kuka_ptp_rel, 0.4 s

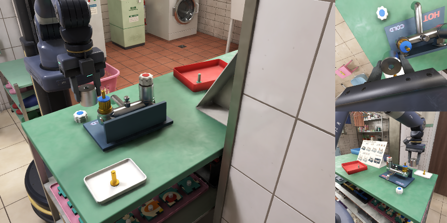R joints 11 44 61 1 74 -7, 601 -99 171, 1 1 -100, 6 100 1, 49. Torso joints 525. Base. Camera 1280 -358 552, -66 53 -54, 63 78 1

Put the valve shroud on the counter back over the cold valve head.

PTP_REL {A1 -4.42, A2 -4.96, A3 1.20, A4 -0.02, A5 3.71, A6 4.47}
GRIP(39.2)
